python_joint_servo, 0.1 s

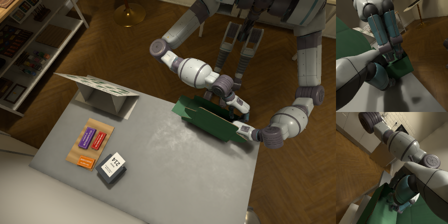R joints 83 35 -68 115 65 -55 -15, 628 84 948, 25 12 -96, 10 98 15, 20, tips 21 38 153, 30 78 155, 6 78 155. L joints 66 31 -36 91 86 -87 -61, 692 101 875, -1 -10 -99, 15 98 -10, 4, tips 20 -50 151, 30 -73 154, 6 -74 154. Torso joints 466. Base. Camera 1076 -119 1893, -34 -18 -93, -36 93 -5
right.servo_j([1.450, 0.620, -1.192, 2.008, 1.131, -0.957, -0.258])
right.gripper.move(0.020)
right.move_thumb(0.021, 0.038, 0.153)
right.move_index(0.030, 0.078, 0.155)
right.move_middle(0.006, 0.078, 0.155)
left.servo_j([1.143, 0.549, -0.635, 1.585, 1.506, -1.527, -1.063])
left.gripper.move(0.004)
left.move_thumb(0.020, -0.050, 0.151)
left.move_index(0.030, -0.073, 0.154)
left.move_middle(0.006, -0.074, 0.154)
torso.move(0.466)
base.move(0.000, 0.000, 0.000)

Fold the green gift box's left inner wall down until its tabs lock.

right.servo_j([1.477, 0.611, -1.201, 2.011, 1.127, -1.015, -0.245])
right.gripper.move(0.023)
right.move_index(0.033, 0.085, 0.157)
left.servo_j([1.145, 0.550, -0.633, 1.587, 1.510, -1.530, -1.062])
left.gripper.move(0.000)
left.move_thumb(0.021, -0.070, 0.143)
left.move_index(0.029, -0.060, 0.149)
left.move_middle(0.006, -0.066, 0.151)
torso.move(0.464)
